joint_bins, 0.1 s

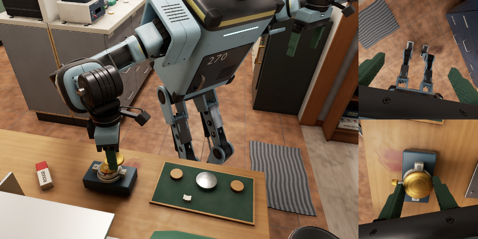R joints -5 69 52 112 80 -115 -57, 309 -571 108, 1 0 -100, 89 -46 1, 48. L joints 141 26 -82 112 -60 98 -90, 359 70 276, 0 0 -100, 0 -100 0, 110. Torso joints 427. Base. Camera 779 -718 600, -63 47 -62, 58 82 3

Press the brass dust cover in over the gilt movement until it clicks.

119 126 133 128 127 132 125 92 128 128 128 128 128 128 128 255 128 128 128 128
